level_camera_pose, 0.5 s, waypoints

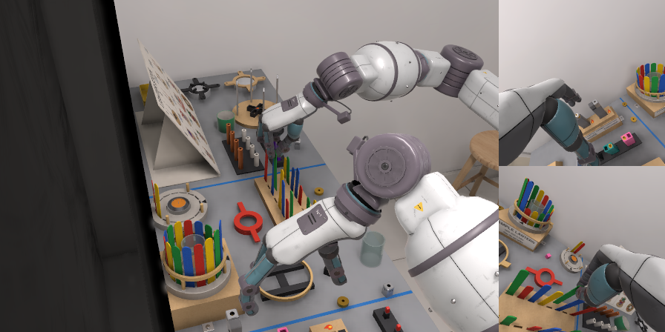R 58 794 1098, -13 98 15, -99 -12 -12, 0, tips 21 48 153, 25 64 155, 9 54 88. L 65 645 543, 0 100 0, 96 0 27, 119, tips 22 14 152, 30 -130 154, 6 -130 154. Base. Camera 975, 0 61 79, 100 1 0
R515698525487598515401488488000t500500500i500500500m500500500 L516661386500600500596500527119t500500500i500500500m500500500 B500500500

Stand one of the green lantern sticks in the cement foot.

R488692517483598509409488461000t502511496i501489495m500500493
